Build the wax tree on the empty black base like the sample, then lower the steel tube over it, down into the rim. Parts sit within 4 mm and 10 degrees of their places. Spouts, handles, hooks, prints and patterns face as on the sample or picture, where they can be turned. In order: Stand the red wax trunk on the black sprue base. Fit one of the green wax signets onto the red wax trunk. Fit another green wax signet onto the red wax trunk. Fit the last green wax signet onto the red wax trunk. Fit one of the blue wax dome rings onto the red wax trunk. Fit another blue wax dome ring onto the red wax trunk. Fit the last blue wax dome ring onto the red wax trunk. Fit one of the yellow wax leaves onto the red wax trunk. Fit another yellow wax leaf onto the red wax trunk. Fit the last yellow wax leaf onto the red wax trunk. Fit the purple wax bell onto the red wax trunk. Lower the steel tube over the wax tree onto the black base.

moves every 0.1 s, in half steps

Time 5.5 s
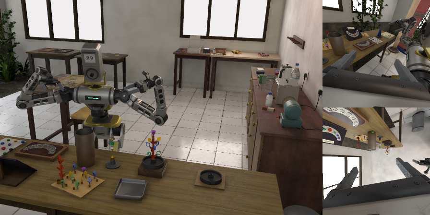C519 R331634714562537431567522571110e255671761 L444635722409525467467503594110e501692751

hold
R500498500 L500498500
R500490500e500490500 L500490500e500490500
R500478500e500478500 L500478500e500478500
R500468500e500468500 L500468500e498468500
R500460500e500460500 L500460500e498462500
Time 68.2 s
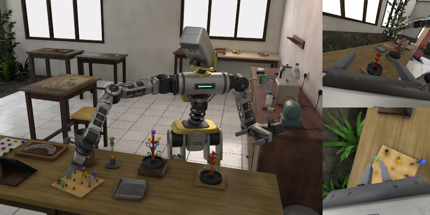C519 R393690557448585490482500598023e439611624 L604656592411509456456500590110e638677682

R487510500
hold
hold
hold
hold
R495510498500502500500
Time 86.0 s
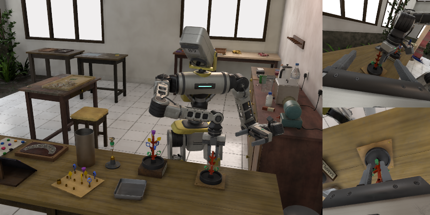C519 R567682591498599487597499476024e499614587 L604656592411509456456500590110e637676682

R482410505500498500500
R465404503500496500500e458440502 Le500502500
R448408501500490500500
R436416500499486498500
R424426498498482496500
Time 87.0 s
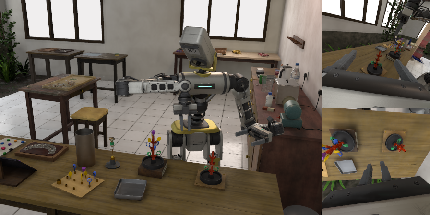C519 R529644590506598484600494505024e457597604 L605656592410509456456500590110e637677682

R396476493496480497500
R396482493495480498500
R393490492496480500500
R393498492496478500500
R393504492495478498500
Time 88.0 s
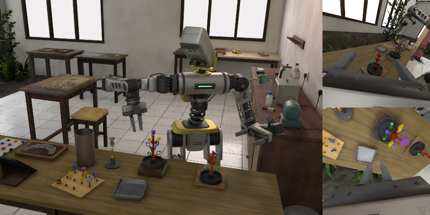C519 R471646585518596480590492542024e429607658 L605656592411509456456500590110e638677682

R399536491493480499500
R402542491493478499500
R405548492493478499500
R407552491493480499500e502506517
R409556492491480500500e501508506
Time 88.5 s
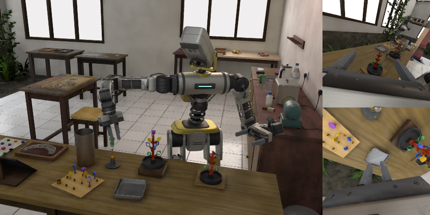C519 R445659583523595477580494559024e429609668 L605656592411509456456500590110e638676682

R413560490491480500500e500502496
R418566492491480500500e500504487
R423570492491480500500
R430574492494486501500
R439574492496490502500
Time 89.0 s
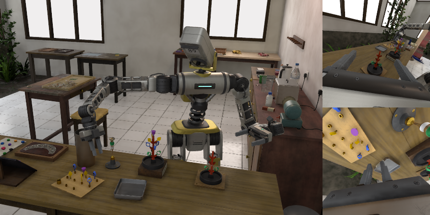C519 R424678581528593475570498571024e429609663 L604656592411509456456500590110e638676682

R452566492496494502500
R467556493
R484544495
R497532495
R500516496
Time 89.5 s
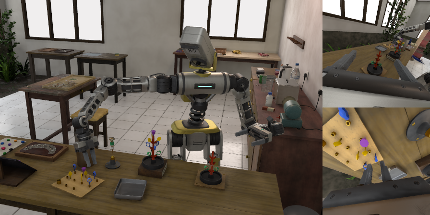C519 R418690579528593474569500573024e429609653 L604656592411509456456500590110e638676682

hold
hold
hold
R505512497
R511522494
R511530492
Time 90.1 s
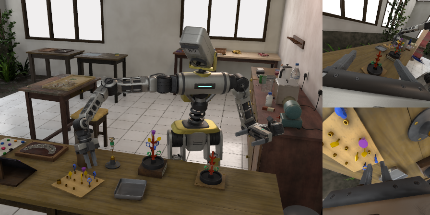C519 R419693579527593474569500573024e430609651 L604656592411509456456500590110e638676682

R510534490
R509532491
R508524493
R504516495
R503510496
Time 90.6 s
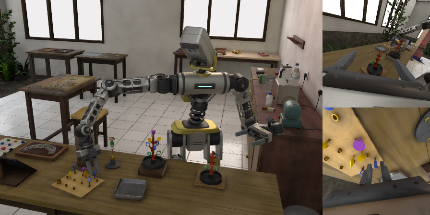C519 R421700577527593474569500573024e431609645 L604656592411509456456500590110e638676682

hold
hold
hold
R501500502500500500495
hold
R500500500500500500495
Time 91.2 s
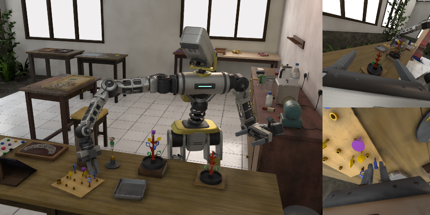C519 R421701576527593474569500573019e431609645 L604656592411509456456500590110e638676682

hold
R500500500500500500496
R500500500
R500500500500500500497
hold
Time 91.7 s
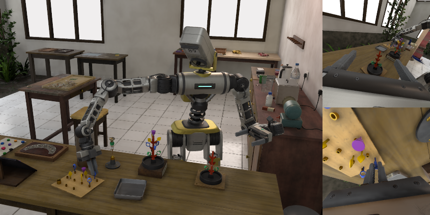C519 R421701576527593474569500573010e431609645 L604656592411509456456500590110e638676682

hold
R500500500500500500497
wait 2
R500484500
R502466499
R512448501
R524434503500498500500
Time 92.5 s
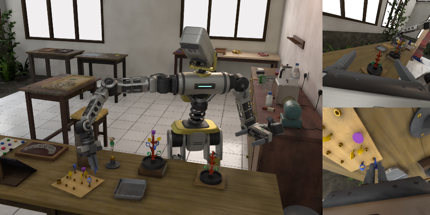C519 R423692576527593474569500573010e430609650 L604656592411509456456500590110e638676682

R538422502499494503500
R549416503499492507500
R559416504499490512500
R565422506499486514500
R568428504499484514500
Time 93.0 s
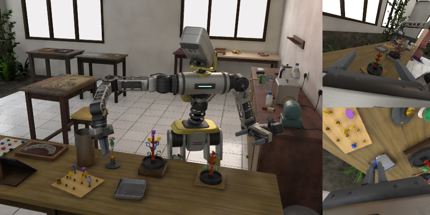C519 R438670578520595475561507579010e429608662 L604656592411509456456500590110e638676682

R573430504500484513500
R578434506500484513500
R581438506500484513500
R582440505500484513500
R584444505502484512500
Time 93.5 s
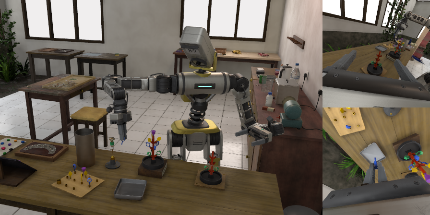C519 R459653579511597478547515587010e429607660 L604656592411509456456500590110e638676682

R587450505502482512500
R590454506502482512500
R592458507502484512500
R592462507503484514500
R594466506503484514500
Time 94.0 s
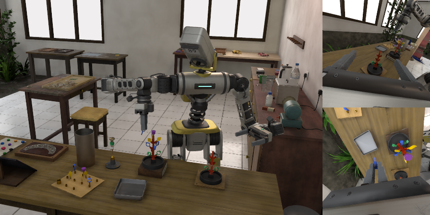C519 R484641581501598481531518593010e431604642 L604656592411509456456500590110e638676682

R597470507502482512500
R600476508502482512500e550472398
R600482508505484513500e559468398
R600488508505484513500e573470399
R601494507505484513500e585470404
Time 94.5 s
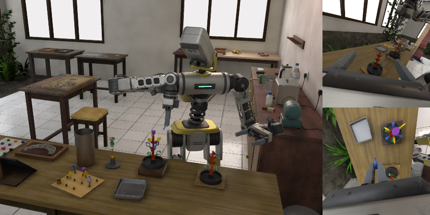C519 R511636583491598483513518598010e446597614 L604656592411509456456500590110e638677682

R601500507505484513500e592466414
R601504507505484513500e600454428
R601510507506482511500e604446444
R600518508506482511500e608462451
R597524507507484512500e614486454
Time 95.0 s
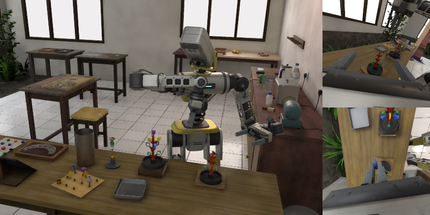C519 R539638585481597486496513599010e474586595 L604656592411509456456500590110e638676682

R597530507507484512500e615504461
R595536508506484511500e612510471
R592542507507482510500e610502484
R587550505508482511500e608500494
R584556505507484512500e606514499
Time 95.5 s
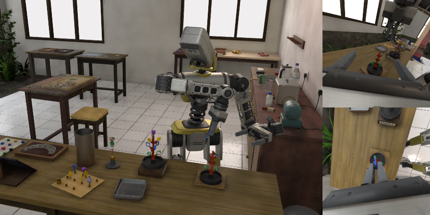C519 R561648587472596489481505598010e505587589 L604656592411509456456500590110e638677682

R579564503505486509500
R572570502506490506500
R557576501505494504500
R540578499501496502500
R516570496
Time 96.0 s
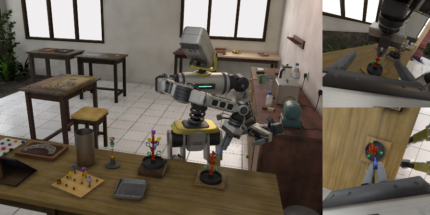C519 R579670587467594491473500596010e527598590 L605656592411509456456500590110e638677682

R496558493
R487542493
R486528494
R489514497
hold
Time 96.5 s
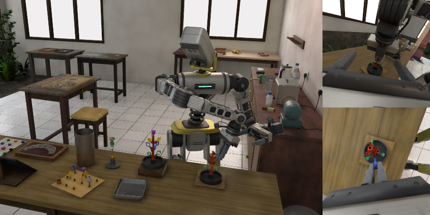C519 R576678586467594491473500596010e526604590 L604656592411509456456500590110e638677682

hold
hold
R497502499501500502500
R496504497502500504500
R495506498
R495506498
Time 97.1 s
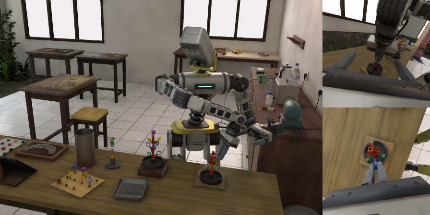C519 R576679586466594491473499596010e526604590 L605656592411509456456500590110e638677682

R492508498
R492508498
R489506497502500495500
R484504495503502489500
R481508494503502489500
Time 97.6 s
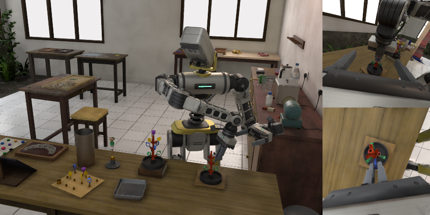C519 R573680585470595493473499596010e521605588 L605656592411509456456500590110e638677682

R481514494502500492500
R482516496502500495500
R484516495503500496500
R484518495502500499500
R484520495
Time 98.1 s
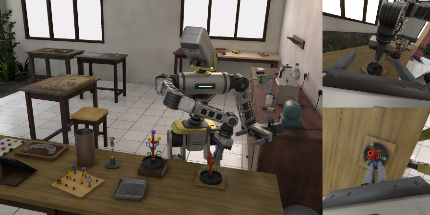C519 R571681584476597494473499596010e515605587 L605656592411509456456500590110e638677682

hold
hold
R489514497
R495508498498500505500
R500504500499500507500
R505502502499500510500
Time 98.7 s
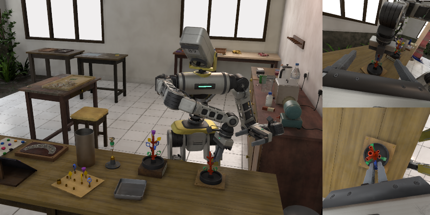C519 R571682584474596493473499596010e517605587 L604656592410509456456500590110e638677682

R509502504498500513500
R514500504496500514500
hold
hold
hold
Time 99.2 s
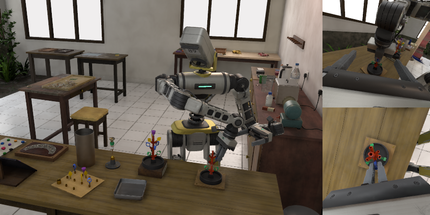C519 R573682585466594492473499596010e524606589 L604656592411509456456500590110e638677682

hold
R501500502500500500514
hold
R500500500
hold
hold
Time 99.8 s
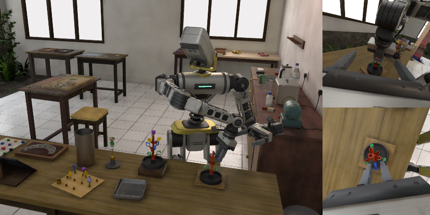C519 R573682585466594492473499596024e524606589 L604656592411509456456500590110e638677682

hold
R504486500
R510468501
R514448504
R512432501
